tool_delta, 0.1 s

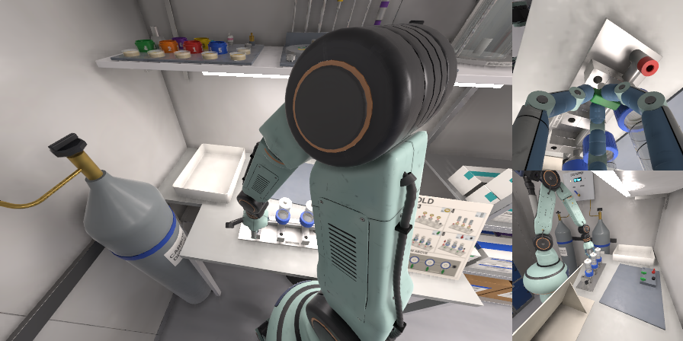R -2 615 326, 1 99 16, 13 -16 98, 11, tips 0 -13 146, 12 7 146, -12 6 146. Base. Camera 724, 0 69 72, 100 0 0

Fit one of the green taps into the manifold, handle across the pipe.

R497499510500500500489t500507497i490496495m509495495 B500500500
